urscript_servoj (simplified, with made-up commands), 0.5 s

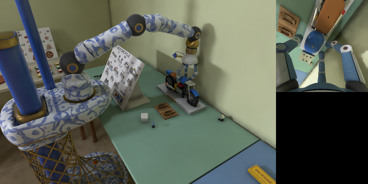R joints 12 59 2 50 -3 73 -8, 660 -124 148, -5 -1 -100, 100 -3 -5, 54, tips 0 -64 146, 18 9 146, -18 9 146. Torso joints 573. Base. Camera -49 -832 674, 40 74 -54, 87 -49 -3
servoj([0.2137, 1.0363, 0.0391, 0.8772, -0.0512, 1.2775, -0.1436])
rq_move(159)
set_thumb([0.000, -0.064, 0.146])
set_index([0.018, 0.009, 0.146])
set_middle([-0.018, 0.009, 0.146])
set_torso([0.573])
set_base([0.000, 0.000, 0.0000])

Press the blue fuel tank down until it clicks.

servoj([0.2132, 1.0100, 0.0393, 0.8427, -0.0499, 1.3383, -0.1457])
rq_move(33)
set_thumb([0.000, -0.083, 0.146])
set_index([0.055, 0.032, 0.147])
set_middle([-0.055, 0.032, 0.147])
set_base([0.000, 0.000, 0.0001])
